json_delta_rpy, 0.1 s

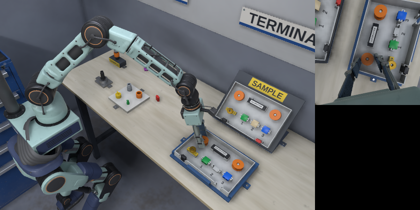R 408 -535 41, 15 -27 -95, -87 -49 0, 51. Base. Camera -213 -900 905, 51 51 -69, 70 -71 -1

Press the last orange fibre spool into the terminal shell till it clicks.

{"arm": {"grip": 0.41}}
